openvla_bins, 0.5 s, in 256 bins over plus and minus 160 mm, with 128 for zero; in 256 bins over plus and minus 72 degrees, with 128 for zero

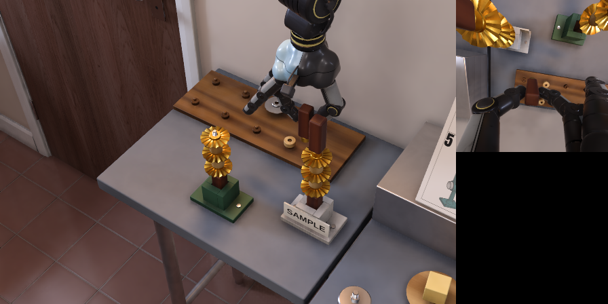R 149 -71 1332, 7 68 73, -87 -32 37, 19, tips 0 -22 175, 30 108 170, 0 20 177, -30 107 169. Camera 1952, -6 -69 -73

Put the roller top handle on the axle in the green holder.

63 109 73 127 120 120 7 128 128 128 128 125 130 128 128 128 128 121 131
